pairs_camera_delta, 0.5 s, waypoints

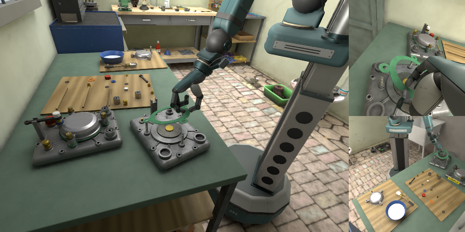R 41 -7 595, 9 97 23, -100 9 2, 2, tips 17 34 107, 18 58 108, 7 44 66. Base. Camera 1251, 6 -81 -59

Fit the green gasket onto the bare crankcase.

position x=-2 y=+5 z=+4 grip=-2 thumb thumb_x=+0 thumb_y=+2 thumb_z=-1 index index_x=+0 index_y=-3 index_z=-2 middle middle_x=+0 middle_y=+0 middle_z=+0 | base forward=+0 left=+0 turn_left=+0.0
